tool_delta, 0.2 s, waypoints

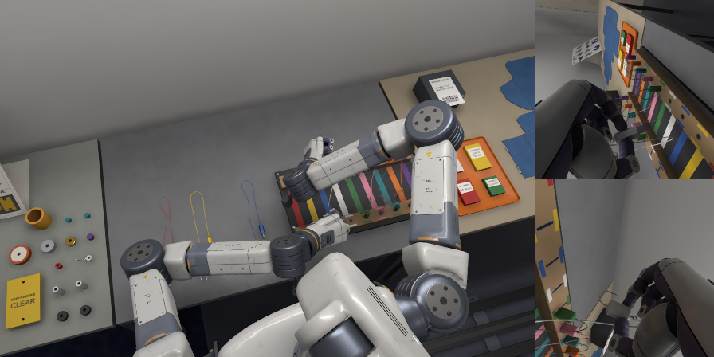R 194 1003 582, 81 50 29, -39 10 91, 4, tips 19 32 107, 18 60 108, 7 44 67, -10 41 60, -22 41 53. L 155 977 370, 2 72 69, -100 8 -5, 2, tips 18 -34 106, 19 -58 107, 7 -44 67, -10 -41 59, -22 -41 54. Base. Camera 1936, 0 89 45, 100 0 0

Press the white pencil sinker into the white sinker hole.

R507497517504491511497t500502499i500497499m500500500r500500500l501500500 L488462525504480505498t500497499i501504498m500499499r500499498l500500499 B500500500
